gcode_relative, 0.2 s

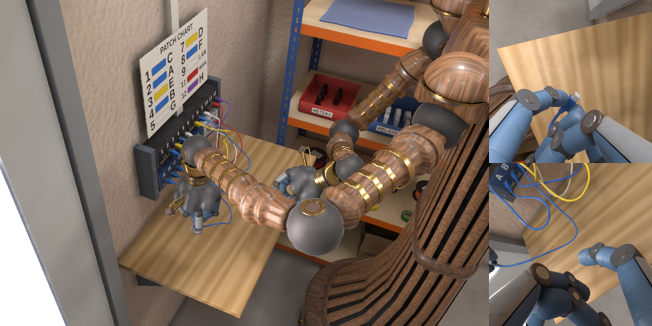R 467 243 238, 74 2 -68, -68 7 -73, 0, tips 0 18 151, 27 0 179, 0 -24 110, -27 0 179. L 644 429 231, 2 1 -100, 88 48 2, 0, tips 0 -33 116, 18 0 181, -1 8 148, -9 0 179. Base. Camera 266 1226 1254, 22 -72 -66, -94 -34 5

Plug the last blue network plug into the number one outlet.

T1 M100 (thumb) 0.0 -0.7 1.5
T2 G91 G1 X2.9 Y0.9 Z3.9 A0.0 B0.2 C-3.0 S0.0
